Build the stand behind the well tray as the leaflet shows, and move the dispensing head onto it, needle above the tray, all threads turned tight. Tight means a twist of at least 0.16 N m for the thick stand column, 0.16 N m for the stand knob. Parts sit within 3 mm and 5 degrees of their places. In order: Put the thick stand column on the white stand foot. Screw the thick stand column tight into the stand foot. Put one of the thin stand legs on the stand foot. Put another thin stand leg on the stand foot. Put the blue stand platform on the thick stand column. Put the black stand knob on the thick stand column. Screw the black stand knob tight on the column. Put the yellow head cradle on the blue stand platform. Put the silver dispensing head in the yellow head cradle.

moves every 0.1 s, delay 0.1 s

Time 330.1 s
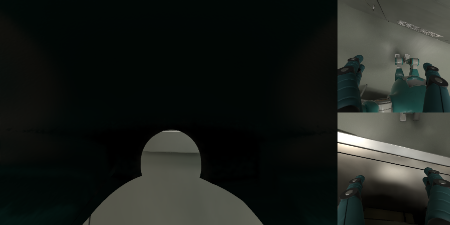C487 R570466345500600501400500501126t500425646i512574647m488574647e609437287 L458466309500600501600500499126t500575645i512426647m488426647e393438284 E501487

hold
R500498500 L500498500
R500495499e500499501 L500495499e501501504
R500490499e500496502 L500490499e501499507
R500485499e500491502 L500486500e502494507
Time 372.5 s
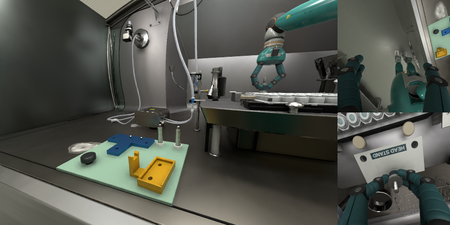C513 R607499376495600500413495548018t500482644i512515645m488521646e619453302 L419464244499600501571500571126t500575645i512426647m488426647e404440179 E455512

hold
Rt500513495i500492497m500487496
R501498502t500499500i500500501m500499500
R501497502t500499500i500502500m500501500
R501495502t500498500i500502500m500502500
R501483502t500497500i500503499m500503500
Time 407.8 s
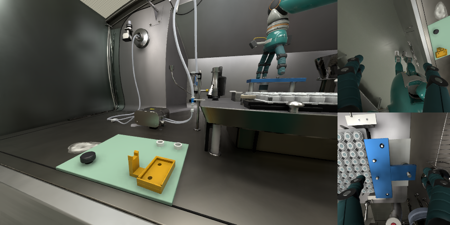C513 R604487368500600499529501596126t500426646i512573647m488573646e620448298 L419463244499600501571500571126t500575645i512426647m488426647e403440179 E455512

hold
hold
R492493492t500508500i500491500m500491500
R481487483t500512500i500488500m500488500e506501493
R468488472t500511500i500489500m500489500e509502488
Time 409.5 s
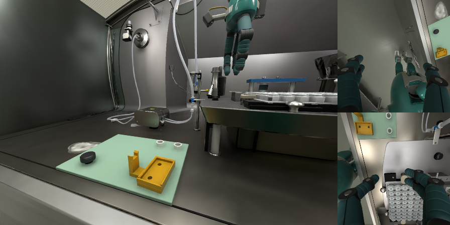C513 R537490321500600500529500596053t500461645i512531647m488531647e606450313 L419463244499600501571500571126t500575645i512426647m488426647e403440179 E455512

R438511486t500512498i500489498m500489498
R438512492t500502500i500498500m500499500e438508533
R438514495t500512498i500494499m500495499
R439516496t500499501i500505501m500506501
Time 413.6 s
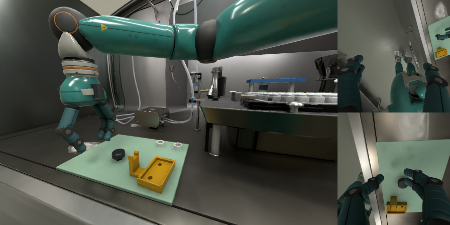C513 R458532312500600501528499596043t500469646i512530647m488530647e529475329 L419463244499600501571500571126t500575645i512426647m488426647e403440179 E455512

R528495505
R524496505
R514498503
hold
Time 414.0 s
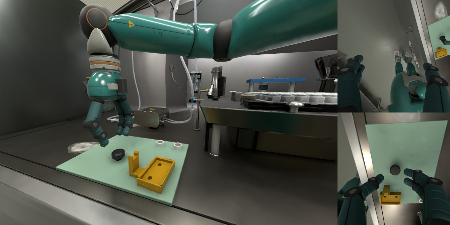C513 R469530314500600500529500596043t500469646i512530647m488530647e542473332 L419463244499600501571500571126t500575645i512426647m488426647e403440178 E455512

hold
hold
hold
hold
hold
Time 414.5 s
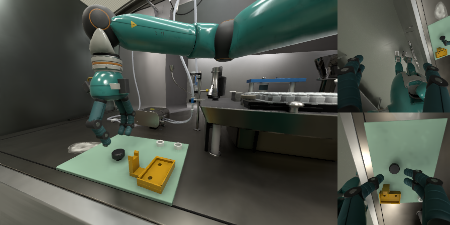C513 R469530314500600500529500596043t500469646i512530647m488530647e542473332 L419463244499600501571500571126t500575645i512426647m488426647e403440178 E455512

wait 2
R500509500
R500519500
R500524500
R500522500
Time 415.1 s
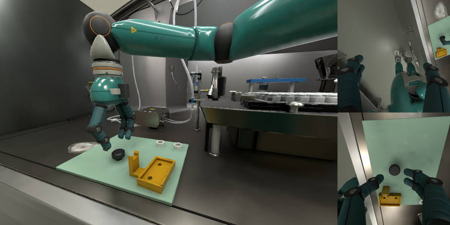C513 R469536314500600500529500596043t500469646i512530647m488530647e541476332 L419463244499600501571500571126t500575645i512426647m488426647e403440179 E455512

R500517500
R500512500
R500506500
hold
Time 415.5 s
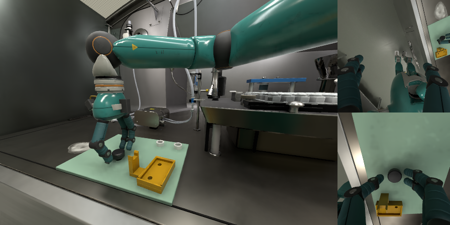C513 R469542314500600500529500596043t500469646i512530647m488530647e541479332 L419463244499600501571500571126t500575645i512426647m488426647e403440178 E455512

R500500500
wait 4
R500501500t500509500i500491500m500492500
R500501500500499500500t500512500i500488500m500488500
R500502500t500512500i500487500m500488500
Rt500503499i500497499m500498499
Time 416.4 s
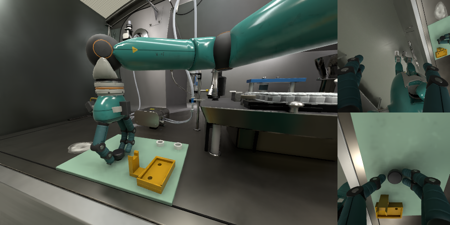C513 R469543314500600500528500596026t500478646i512522647m488522647e541479332 L419463244499600501571500571126t500575645i512426647m488426647e403440178 E455512

Rt500513495i500490496m500492497
R500499500t500523489i500482493m500484494
R500486500t500528486i500478491m500479492
R500471500i500478491
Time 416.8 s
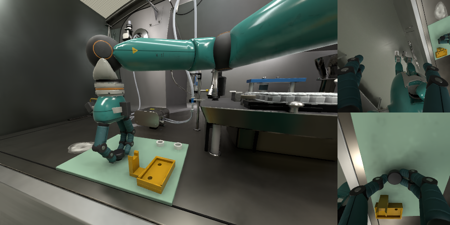C513 R469543314500600500528500596022t500481645i512520646m488520646e541479332 L419463244499600501571500571126t500575645i512426647m488426647e403440179 E455512

R503462500t500522491i500480493m500483494
R509460500t500518493i500483494m500485495e509476500
R522460502
R535460503500499500500t500519492
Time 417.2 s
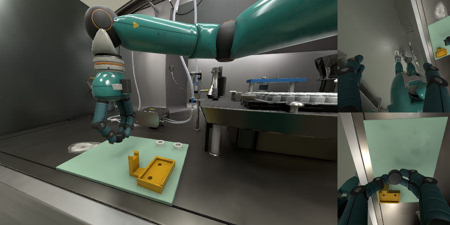C513 R472526314500600500528500596022t500481645i512520646m488520646e547469333 L419463244499600501571500571126t500575645i512426647m488426647e404440178 E455512

R545464504500498500500t500520491i500482493m500484494
R549465504500497500500t500523489i500480492m500482493
R550466504t500526487i500478491m500480492
R551468504499498499500t500527487i500477491m500479492
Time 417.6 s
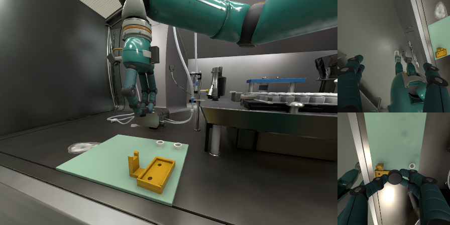C513 R491511316499600501525499597021t500481644i512520646m488519646e567460332 L419464244499600501571500571126t500575645i512426647m488426647e403440178 E455512

R553471504499498499500
R555473505499498499500
R556475505499498499500
R557478507499498499500
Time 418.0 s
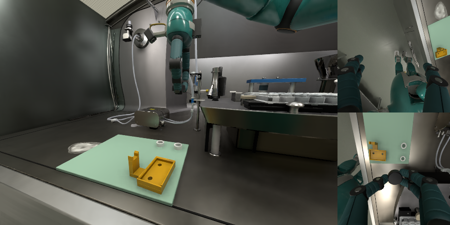C513 R514498318500600500523500597021t500482644i512520646m488519646e591454324 L419464244499600501571500571126t500575645i512426647m488426647e403440178 E455512

R556482512500498500500
R555484518500498500500
R554486523500498499500t500524489i500478492m500480493
R553488528499498499500t500518493i500483494m500485495
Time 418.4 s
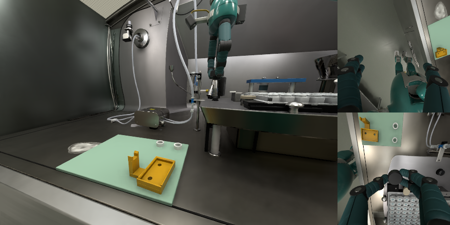C513 R539490325499600500519500598021t500482644i512520646m488519646e612449307 L419464244499600501571500571126t500575645i512426647m488426647e403440178 E455512

R551491531500497499500t500519492i500482493m500484494e524498472
R550492534500497500500t500522490i500479492m500482493
R549492535500498500500t500525488i500477491m500480492
R548493536500498499500t500527487i500477490m500479491
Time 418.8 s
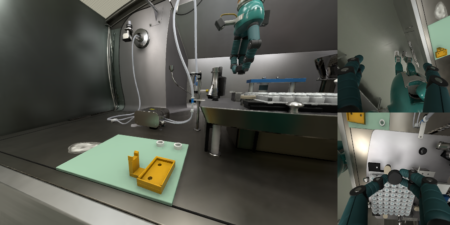C513 R561486339499600500516501599021t500481645i512520646m488519646e621448297 L419464244499600501571500571126t500575645i512426647m488426647e403440178 E455512

R548494537501498499500
R548493537501498499500
R548493537501498499500
R547494537501497499500
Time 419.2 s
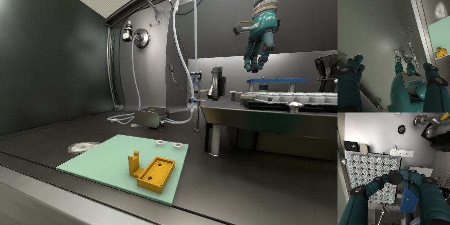C513 R582483355500600500513500599021t500481645i512520646m488519646e621448296 L419463244499600501571500571126t500575645i512426647m488426647e403440178 E455512

R547494537
R546494537500498499500
R539495532500498499500
R530498525501498499500
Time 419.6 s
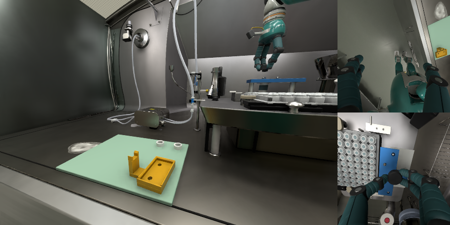C513 R602480370499600499510501599021t500481645i512520646m488519646e616449303 L419463244499600501571500571126t500575645i512426647m488426647e403440178 E455512

R519503516
R510507509
R504505505t500524489i500479492m500481493
Rt500518492i500483494m500486495
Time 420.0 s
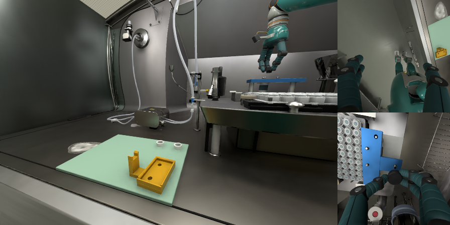C513 R610482376500600500509500600021t500481645i512520646m488519646e614450306 L419463244499600501571500571126t500575645i512426647m488426647e403440178 E455512

hold
hold
R500500500
hold
hold
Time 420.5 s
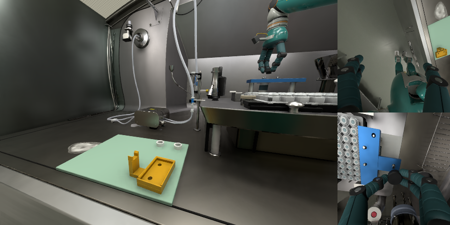C513 R610482376500600500509500600021t500481645i512520646m488519646e614450306 L419463244499600501571500571126t500575645i512426647m488426647e403440178 E455512

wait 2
R494505500500500501500
R489509499
R492509499500500501500
R497508500
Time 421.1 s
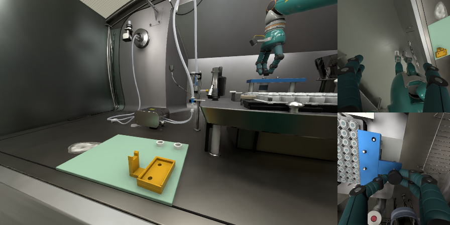C513 R607485376499600500509500600021t500481645i512520646m488519646e615450305 L419464244499600501571500571126t500575645i512426647m488426647e403440178 E455512

R500509500
R501510500
hold
R501502500t500520492m500485495
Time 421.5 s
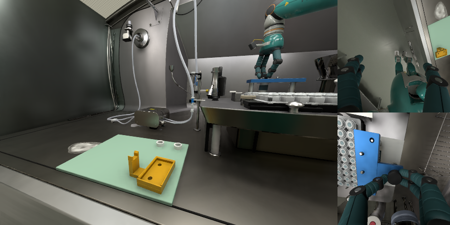C513 R607488376499600501509499600021t500481645i512519646m488519646e615450304 L419464244499600501571500571126t500575645i512426647m488426647e404440179 E455512

Rt500523490i500480493m500483494
Rt500526488i500478491m500481493
R501502500500502500500t500527487i500477491m500480492
R501501500500511500500
R500501500500524500500
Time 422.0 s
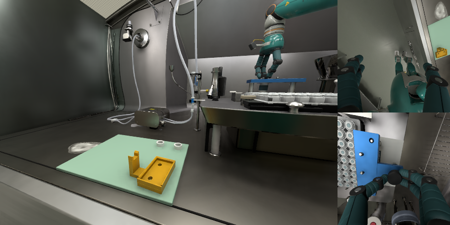C513 R607488376499600501515499599021t500481645i512519646m488519645e616449304 L419464244499600501571500571126t500575645i512426647m488426647e404440179 E455512

R500502500500540499500e501503501
R500501500499553499500
R500501500499559499500
R501502500500560499500
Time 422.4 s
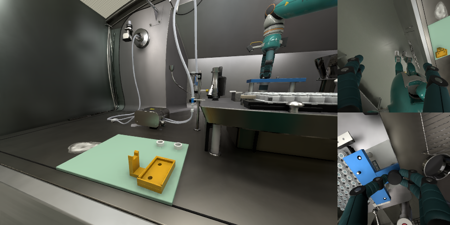C513 R606488376500600501576499565021t500481645i512519646m488519645e616450304 L419463244499600501571500571126t500575645i512426647m488426647e403440179 E455512

R501501500500559499500
R501501500500560500500
R501502500500560500500
R501501500500560499500
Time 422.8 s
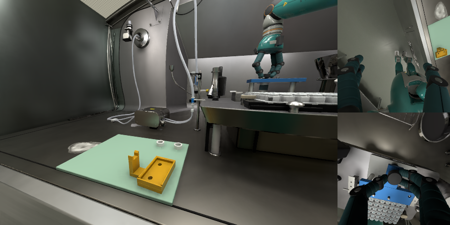C513 R606488377501600501599500483021t500481645i512519646m488519645e615449304 L419463244499600501571500571126t500575645i512426647m488426647e404440178 E455512

R501501500499559499500
R501501500500560499500
R501501499500560499500
R501501499500559500500
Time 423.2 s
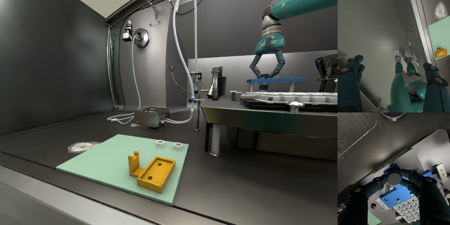C513 R606488377501600500550499413021t500481645i512519646m488519645e614449305 L419463244499600501571500571126t500575645i512426647m488426647e403440178 E455512

R501501499500560500500e500504503
R501501499499560499500
R501501499499560499500
R501501499500559499500
